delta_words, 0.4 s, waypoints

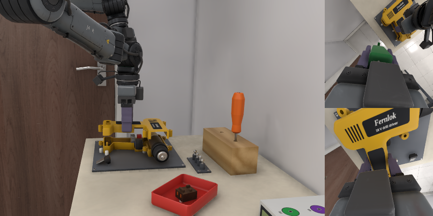R -99 227 881, 0 100 0, 5 0 -100, 50. L -118 57 1046, 24 95 -22, -64 -1 -77, 46. Base. Camera 297, 0 19 98, 100 -2 0

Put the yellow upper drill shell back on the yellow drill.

R right 1 down 14 ccw 1 close 10 L up 1 tipaway 0 close 9 B500500500
